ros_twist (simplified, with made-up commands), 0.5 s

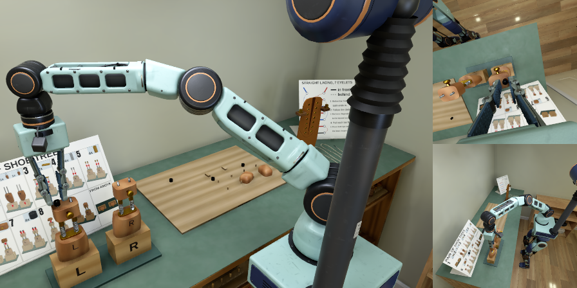R 466 466 299, -5 1 -100, -1 100 1, 21. Base. Camera -309 594 811, 69 -55 -47, -61 -79 3

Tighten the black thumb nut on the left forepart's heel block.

twist: {linear: {x: 0.000, y: -0.001, z: -0.011}, angular: {x: 0.03, y: -0.09, z: 0.93}}
gripper: {position: 0.012}
cmd_vel: {linear: {x: 0.000, y: 0.000}, angular: {z: 0.000}}
